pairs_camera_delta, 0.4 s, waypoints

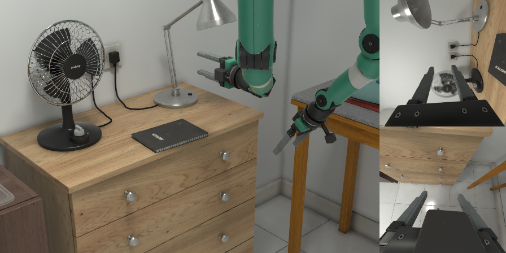R 301 62 1805, -36 58 73, 77 -25 58, 80. L 36 -189 1744, -65 -30 70, 1 91 41, 45. Camera 1613, -1 -91 -41

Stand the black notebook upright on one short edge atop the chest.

R: position x=+1 y=+98 z=+44 | L: position x=+1 y=+99 z=+44 rotation rx=-0.1 ry=+0.0 rz=+0.0
